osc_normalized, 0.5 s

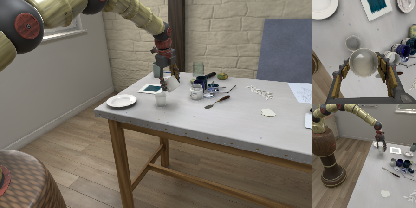R 921 -55 132, 28 1 -96, 91 -34 26, 73. Camera -60 -502 537, 79 43 -43, 45 -89 -6

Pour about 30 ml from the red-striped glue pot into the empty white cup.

[0.003, 0.052, -0.019, -0.012, 0.002, 0.001, -0.03]
